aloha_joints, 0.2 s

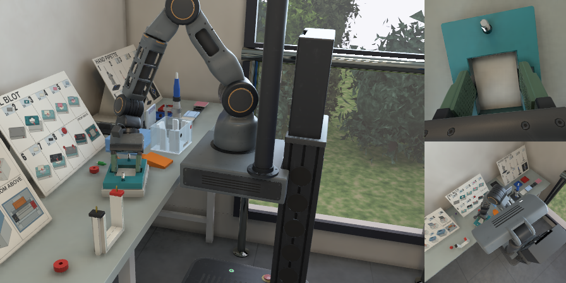R joints -22 27 131 60 35 38, 341 217 54, -15 48 -86, 94 33 2, 59. Torso joints 489. Base. Camera -199 1250 605, 24 -90 -37, -96 -27 4
[-0.386, 0.476, 2.282, 1.055, 0.618, 0.661, 0.63, 0.489, 0.000, 0.000, 0.000]

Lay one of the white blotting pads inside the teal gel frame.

[-0.386, 0.476, 2.282, 1.054, 0.618, 0.661, 0.77, 0.489, 0.000, 0.000, 0.000]
